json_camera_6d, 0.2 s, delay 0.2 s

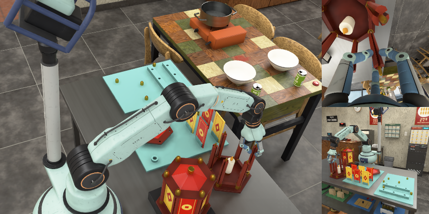R 391 184 1570, 17 78 60, 98 -8 -17, 18, tips 0 -14 146, 15 9 146, -16 10 146. Base. Camera 2186, 8 -72 -69
{"arm": {"position": [0.391, 0.184, 1.570], "rotation": [0.091, -0.617, 0.781, 0.982, -0.076, -0.175], "gripper": 0.018, "thumb": [0.000, -0.014, 0.146], "index": [0.015, 0.009, 0.146], "middle": [-0.016, 0.010, 0.146]}, "base": [0.000, 0.000, 0.000]}

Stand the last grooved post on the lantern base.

{"arm": {"position": [0.391, 0.195, 1.580], "rotation": [0.091, -0.618, 0.781, 0.982, -0.076, -0.175], "gripper": 0.003, "thumb": [0.000, -0.008, 0.143], "index": [0.000, 0.004, 0.138], "middle": [-0.001, 0.003, 0.139]}, "base": [0.000, 0.000, 0.000]}
